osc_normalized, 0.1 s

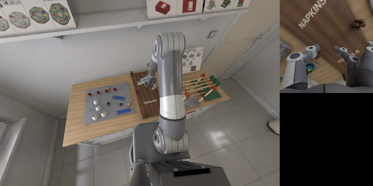R 593 -2 120, 1 -1 -100, 57 82 0, 39, tips 0 -33 176, 30 122 159, 0 30 178, -30 124 157. Base. Head -5 57. Camera 10 151 923, 54 -4 -84, -8 -100 0

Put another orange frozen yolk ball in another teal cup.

[-0.081, 0.135, 0.008, 0.001, 0.006, 0.073, 0.48, 0.000, 0.000, 0.000, 0.000, -0.010, 0.005, 0.000, 0.000, 0.000, 0.000, 0.000, 0.000, 0.000, 0.000, 0.000, 0.000, 0.000]
